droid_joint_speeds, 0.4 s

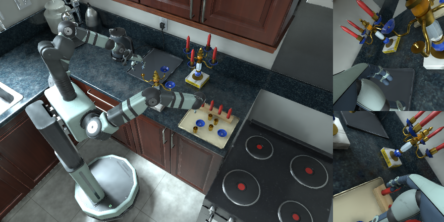R joints 123 18 -28 59 -54 -27 -21, 625 -345 132, -1 0 -100, 82 57 -1, 74, tips 12 -4 105, 20 82 106, 5 83 105, -8 34 55. L joints 152 10 22 109 13 -10 -18, 538 104 188, 0 1 -100, -93 36 0, 45, tips 13 -11 104, 20 -68 105, 5 -68 105, -8 -34 56. Torso joints 767. Base. Camera -92 -902 1212, 40 47 -78, 75 -66 -1

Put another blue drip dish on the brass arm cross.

[-0.32, 0.35, 0.05, -0.28, -0.07, 0.01, -0.20, 0.08, 0.000, 0.000, 0.000, 0.000, 0.000, 0.000, 0.000, 0.000, 0.000, 0.000, 0.000, 0.000, 0.00, 0.00, 0.00, 0.00, 0.00, 0.00, 0.00, 0.44, 0.000, 0.000, 0.000, 0.000, 0.000, 0.000, 0.000, 0.000, 0.000, 0.000, 0.000, 0.000, 0.000, 0.000, 0.000, 0.000]
